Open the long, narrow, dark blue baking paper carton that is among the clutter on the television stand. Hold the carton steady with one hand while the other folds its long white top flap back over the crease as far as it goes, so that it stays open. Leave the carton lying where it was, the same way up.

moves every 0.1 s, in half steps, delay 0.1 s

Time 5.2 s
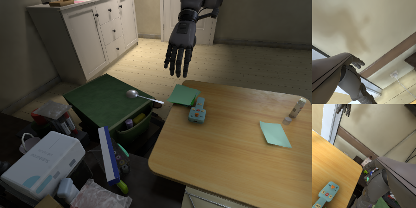C539 R524566380500600500465500406096t515488623i526605624m505606625r484606622l460602603e563489472 L574559268500600500535500594096t515512623i526395624m505394625r484394622l460398603e640484345

hold
B500497497
B500489491
B500477482
B500465473
B501455464
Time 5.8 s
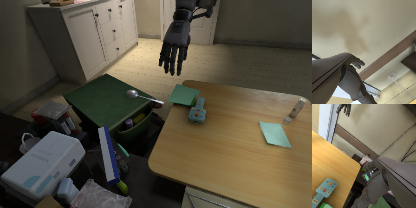C539 R517566386500600500462500408096t515488623i526605624m505606625r484606622l460602603e560489476 L563559272500600500538500592096t515512623i526395624m505394625r484394622l460398603e634484346

B503448458
B505442454
B507437450
B509434447
B510435448
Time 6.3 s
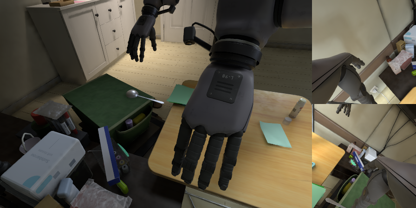C539 R484566416500600500447500415096t515488623i526605624m505606625r484606622l460602603e544489496 L510559296500600500553500585096t515512623i526395624m505394625r484394622l460398603e595484356

B509437449
B508442453
B508449458
B507456465
B506466472
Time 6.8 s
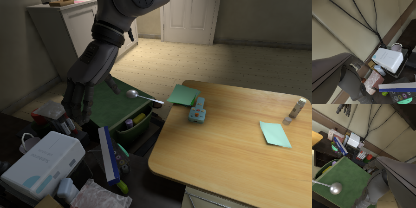C539 R456565451500600500433500426096t515488623i526605624m505606625r484606622l460602603e528489519 L460559328500600500567500574096t515512623i526395624m505394625r484394622l460398603e553484372

B504477481
B502489491
hold
hold
hold
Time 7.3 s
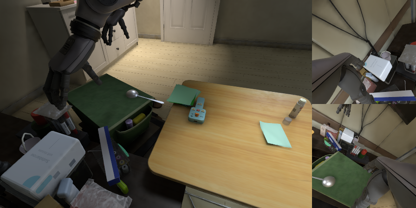C539 R449566460500600500429500429096t515488623i526605624m505606625r484606622l460602603e523489527 L448559337500600500571500571096t515512623i526395624m505394625r484394622l460398603e539484379

hold
hold
hold
hold
Rm500498500
Rm500481499r501490501l500498501
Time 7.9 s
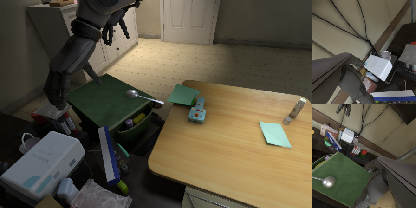C539 R449566460500600500429500429096t515488623i526605624m505606625r484606622l460602603e523489527 L448559337500600500571500571096t515512623i526395624m505394625r484394622l460398603e540484379

Rm500456485r504458494l505476507
Rm500446462r505437467l511447495
Ri500499500m500460457r503451447l512441467
Rm500483470r501480458l507464454
Rm500496488r500497478l501491467
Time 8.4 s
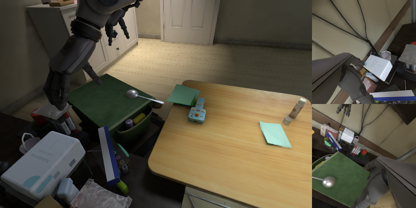C539 R449566460500600500429500429072t515488623i526604625m505545585r489540579l473539585e523489527 L448559337500600500571500571096t515512623i526395624m505394625r484394622l460398603e540484379

Ri500501500m500499494r500500492l499501486
Rm500500495l500501494
Lt507496501i500497499m500499500
Lt537474501i501491496m500491499r500496499
Lt557443487i503475486m500478495r499486495l499495497
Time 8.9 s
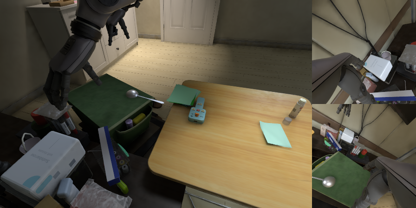C539 R449566460500600500429500429072t515488623i526605624m505543574r489540566l473538560e523489527 L448559337500600500571500571096t520509624i526393624m505393625r484394622l460398603e540484379

Lt549419466i504468477m500462483r497472485l498490493
Lt509414454i503471476m500465480r497470480l496484486
Lt485441465i502485486m500479484l496484484
Li500497496m500492492r499491492l498493493
Lt487491496i500501501m500500499l499497497
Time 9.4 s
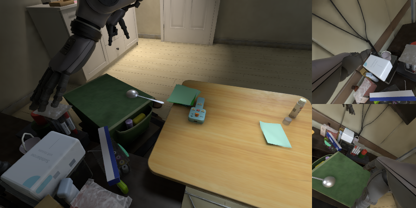C539 R449566460500600500429500429072t515488623i526605625m505543574r489540566l473538560e523489527 L448559337500600500571500571035t566403578i530358599m505349605r480359601l457382590e540484379

Lt494503506i499509509m500528517r501512510l500501501
Lt491511513i498518515m500583513r506556522l506525514
Lt484517516i498520516m500605472r509596495l514568506
Lt477515511i498515510m500573442r507587453l516578470
Lt484511505i499511506r503544440l509550450
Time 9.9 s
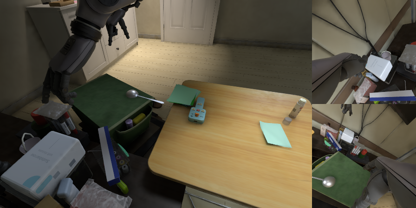C539 R449566460500600500429500429072t515488623i526605625m505543574r489540566l473538560e523489527 L448559337500600500571500571000t547412591i528378616m505451602r488441611l468434603e540484379

Lt491505501i499508503
Lt497504502i499506503m500500493
Lt498502501i500504502m500499495r500499496l500499496
L502500498t499502501
L502502489495498503500
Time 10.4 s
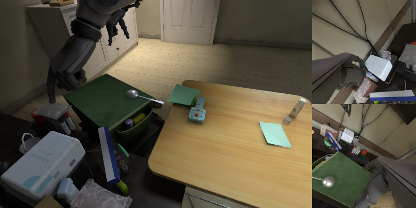C539 R449566460500600500429500429072t515488623i526605625m505543574r489540566l473538560e523489527 L448559337500600500571500571000t533421595i527389621m505460565r489463559l473464555e540484379

L507504474489496504500
L512504459481492508500
L514502446474492513500
L518500437467494519500
L521494432464496522500
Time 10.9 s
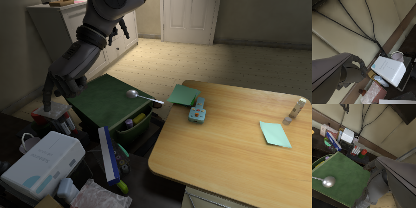C539 R449566460500600500429500429072t515488623i526605625m505543574r489540566l473538560e523489527 L450559327492598484566517573000t533422595i526390622m505460564r489462559l473464554e542486379

L524490436460502524500
L523486444460510524500
L524484456462518524500
L523486475466526523500
L525492495473534518500
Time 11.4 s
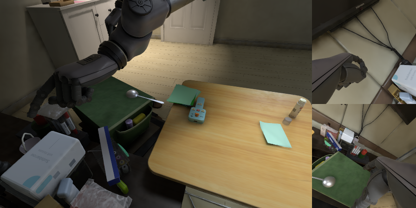C539 R449566460500600500429500429072t515488623i526605625m505543574r489540566l473538560e523489527 L455555311468583454563555555000t533422595i526390622m505460564r489462559l473464554e551492380

L529502512480540510500e541524512
L535514523485544505500e540522514
L540526535493546495500e540520514
L549538539499544486500
L555544540506540480500
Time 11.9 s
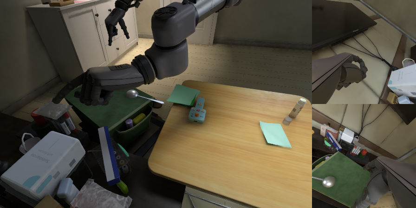C539 R449566460500600500429500429072t515488623i526605625m505543574r489540566l473538560e523489527 L463559316447575461575563519000t533422595i526390622m505460564r489462559l473464554e562498383

L561548537509534476500
L561546530509526476500
L558540525509520476500
L551534520508516478500
L537522513507510482500
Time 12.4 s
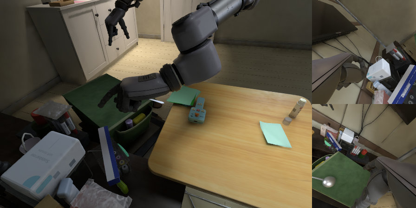C539 R449566460500600500429500429072t515488623i526605625m505543574r489540566l473538560e523489527 L479571326456588480589545501000t533422595i526390622m505460564r489462559l473464554e571502385

L526516507503506487500
hold
hold
hold
hold
R495502476495504497500t500501500i500499500 L500500500
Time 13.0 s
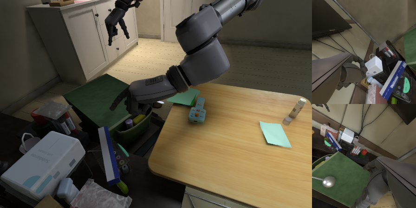C539 R449566460500600500429500429072t515488623i526605625m505543574r489540566l473538560e523489527 L484574327462591484592538498000t533422595i526390622m505460564r489462559l473464554e573502386

R490506451490510492500t500504501i500496501
R486506423483514487500t500507501i499493501
R485506407481516486500t500508501i499491501
R482506400481518486500t500507500i499490500
R482508400480518484500t500505500i500496500
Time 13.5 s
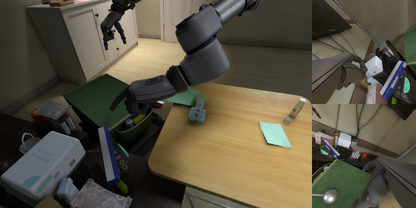C539 R447567445508599489423499436060t515495624i525597626m505543574r489540566l473538560e522496514 L484574327462591484592538498000t533422595i526390622m505460564r489462559l473464554e573502386

R482508400480516484500t500505500i500496500
R482508402480516484500t500505500i500496500l500500499
R484506399480516482500t500512501i499489500m500500498r500500498l500500498
R486504399480516484500t500501500i500500499m500500501r500501500l500499500 L500500500502500500500
R486504399480516484500i501503500m500500501r500500501l500500501
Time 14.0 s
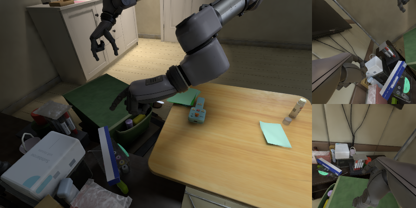C539 R442569417520593469414501449045t515505624i524587626m505543573r489540566l473538559e517504491 L484574327462591484592538498000t533422595i526390622m505460564r489462559l473464554e573502386

R486502399480516484500r500500501l500500501
R484500401480516484500
R484502403482516483500
R488502411483514485500
R490498420485514487500
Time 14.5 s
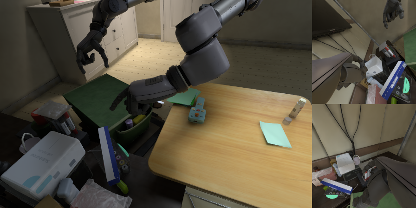C539 R438569389528582449408507462049t515503624i524590626m505543574r489540566l473538560e510505469 L484574327462591484593538498000t533422595i526390622m505460564r489462559l473464554e573502386

R492498440489510488500
R496500458492506491500 L500500500500498500500
R498500478495504497500
L500500502
hold
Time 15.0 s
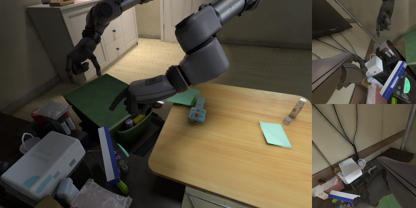C539 R436569373530573439406512468049t515503624i524590626m505543574r489540566l473538560e506503458 L484574327462591484593538499000t533422595i526390622m505460564r489462559l473464554e573502386

hold
hold
R500506500 L500506500
R500516500e500516500 L500516500e502516498
R500526500e500530500 L500526500e502530500
R500536502e502540500 L502538500e502540500
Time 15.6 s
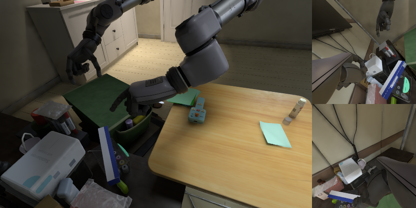C539 R436570373530574439406512469049t515503624i524590626m505543574r489540566l473538560e505504458 L484575327462591484592538499000t533422595i526390622m505460564r489462559l473464554e573503386

R500546500e498540498 L500546500e499540496
R500556500e495542497 L500554500e498540492
R500548500e498540498 L500548500e499540496
R500540500e500540500 L500540500e500540498
R500540500e500540500 L500540500e500540500
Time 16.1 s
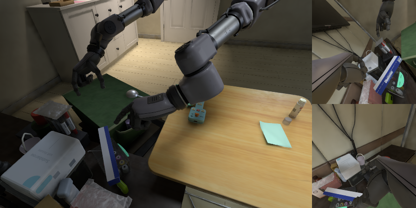C539 R436583373530573439406512469049t515503624i524590626m505543574r489540566l473538560e505515457 L484588327462591484593538499000t533422595i526390622m505460564r489462559l473464554e572514385

R500536500e500540500 L500538500e502540500
R500540500e500540500 L500540500e502540500
R500540500e500540500 L500538500e502540500
R500538500e500540500 L500538500e502542502
R500538500e502542500 L500540500e502542500
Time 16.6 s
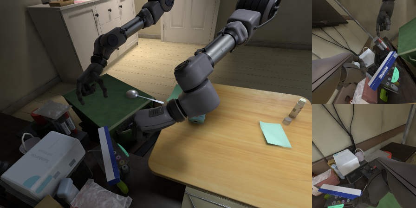C539 R436594374530574439406512469049t515503624i524590626m505543574r489540566l473538560e505526457 L484599327462591484593538499000t533422595i526390622m505460564r489462559l473464554e572525385

R500542500e500542500 L500542502e500542500
R500542500e500542500 L500542500e500542498
R500540500e500542500 L500540500e500542500
R500542500e500542500 L500542500e500542500
R500540500e500542500 L500540500e502542500
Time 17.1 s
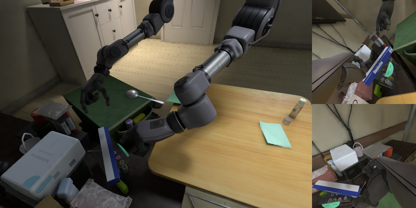C539 R436605374530574439406512469049t515503624i524590626m505543574r489540566l473538560e505537457 L484610327462591484593538499000t533422595i526390622m505460564r489462559l473464554e572536385

R500540500e500542500 L500540500e500542500
R500540500e500542500 L500540500e500542500
R500540500e500540500 L500540500e500542500
R500534500e502542502 L500534500e503542504
R500522500e505536503 L500522500e503538505
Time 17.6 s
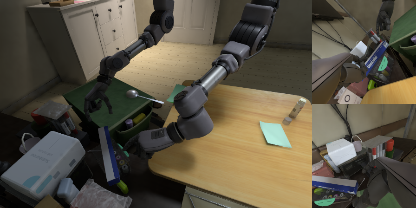C539 R436616374530574439406512469049t515503624i524590626m505543574r489540566l473538560e505548457 L484621327462591484593538499000t533422595i526390622m505460564r489462559l473464554e572547385

R500510500e504520501 L500512502e503520504
L498504500
hold
hold
hold
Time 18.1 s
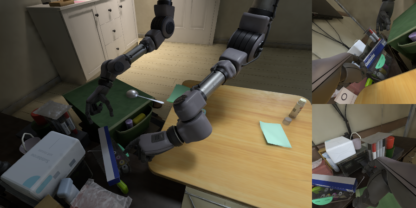C539 R436619374530574439406512469049t515503624i524590626m505543574r489540566l473538560e506553458 L484624327462591484593538499000t533422595i526390622m505460564r489462559l473464554e573552386

R500504500t500501500
R499510494t500504500i500497500 L498506500
R497516486t500505500i500496500 L495510497
R497522476t500505500i500496500 L493512495
R500526471t500504500i500496500 L493514495500502500500
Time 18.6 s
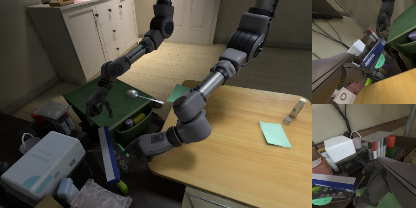C539 R436620372530574439406512469044t515506624i524587626m505543574r489540566l473538560e504552456 L484625327462591484592538499000t533422595i526390622m505460564r489462559l473464554e572552385

R505528473t500504500i500496500 L491514496
R505528476t500504500i500496500 L489514496
R504526479i500495500 L489514498
R503520483t500503500i500495500 L489512498
R503514487i500495500 L491510496
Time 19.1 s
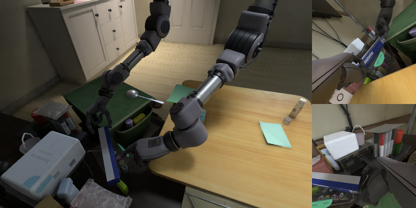C539 R437628365530573439406512468035t515512624i524581626m505543574r489540566l473538560e499549448 L481629326462591484592538498000t533422595i526390622m505460564r489462559l473464554e568550380

R504510491t500503500i500495500 L493510495
R503504495t500503500i500495500 L495510497
Rt500504500i500495500 L493508497
Rt499504500i499494500 L494506499
Rt499504500i499494500 L496506499
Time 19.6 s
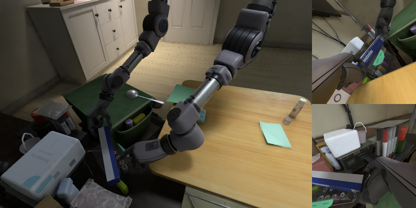C539 R438630363530574439406512469027t516516624i523573626m505543574r489540566l473538560e498548445 L479631325462591484592538498000t533422595i526390622m505460564r489462559l473464554e565548376

Rt500504500i500494500 L495504497
Rt500504500i499494500
Rt500501500i500497499 L498502498
Rt501506499i500494498m500500498r500500498l500500498
Rt501508499i500493498m500500497r500500497 L500500500
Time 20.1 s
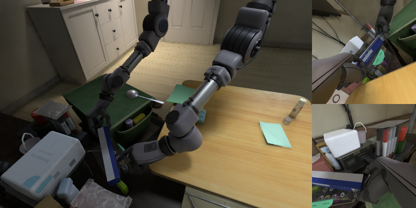C539 R437630363530574439406512469021t515519625i522566626m505543574r489540566l473538560e498548445 L478632325462591484592538498000t533422595i526390622m505460564r489462559l473464554e563547374

Rt501509499i500492498m500500497r500500497l500500497
Rm500500497r500500497
Rm500500497r500500497l500500498 L494500499
Rm500500497r500500497l500500498 L487500498498498500500
L487496497
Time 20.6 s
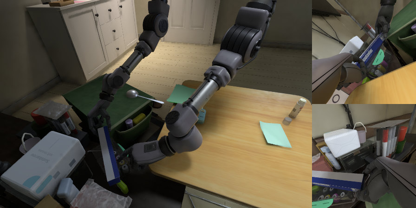C539 R438630363530574439406512469020t515520624i522566626m505544570r489540561l473538556e498548445 L478632325462591484593538498000t533422595i526390622m505460564r489462559l473464554e563546374

Rm500500497r500501498l500500498 L491494498
L495490497
L498486498
Rt500508499m500501498r500501498l500501499 L498484500i500500499
L496484501
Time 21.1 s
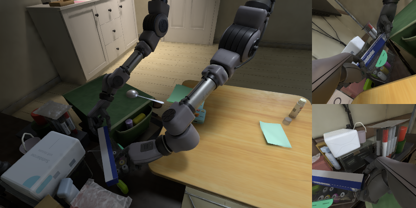C539 R437630363530574439406512469020t515520625i522566626m505544566r488541559l473538554e498548445 L475630324462591483592538499000t533422595i526390622m505460564r489462559l473464554e562546375

L493482497502498500500i500499499
L489482496504496499500
Rl500501499 L485482495502494500500
L480480494502494500500
L476482493504494497500
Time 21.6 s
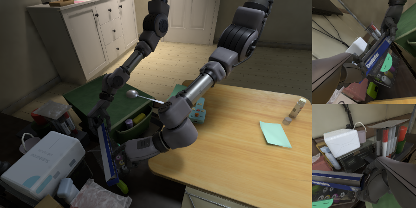C539 R437630363530574439406512469020t515520625i522566626m505545564r488542557l473539553e498548445 L473625323463591484593538502000t533422595i526390621m505460564r489462559l473464554e561547378

L474484491504494497500
L472486491
L474492491502496500500
L474498491504494497500
L476502493504494497500
